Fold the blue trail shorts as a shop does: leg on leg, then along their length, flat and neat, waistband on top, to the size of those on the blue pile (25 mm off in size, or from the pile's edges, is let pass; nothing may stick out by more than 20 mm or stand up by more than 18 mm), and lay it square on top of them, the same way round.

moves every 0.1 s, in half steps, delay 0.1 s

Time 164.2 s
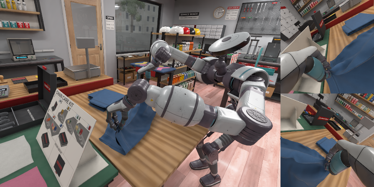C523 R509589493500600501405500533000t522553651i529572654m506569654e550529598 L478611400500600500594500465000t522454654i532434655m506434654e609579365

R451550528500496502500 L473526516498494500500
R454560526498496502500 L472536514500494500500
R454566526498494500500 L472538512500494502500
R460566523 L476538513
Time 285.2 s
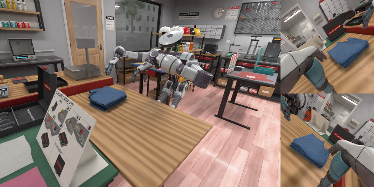C523 R436598598491598483454480413119t521486652i530630654m506630654e443568744 L505596547485598486572521566119t521513652i530370653m505370655e620574501

R494502509 L515502515500500500500
hold
hold
hold
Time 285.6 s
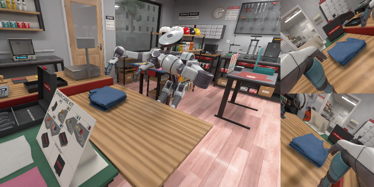C523 R435599599490598482454480414119t521486652i530630654m506630654e445569746 L508596550484598486572521566119t521513652i530370653m505370655e621574501

hold
hold
hold
hold
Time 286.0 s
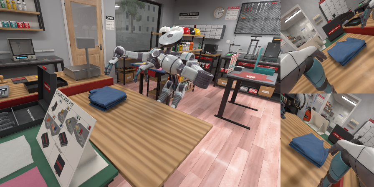C523 R435599599490598482454480413119t521486652i530630654m506630654e445569746 L508596550484598486573521566119t521513652i530370653m505370655e621574501

hold
hold
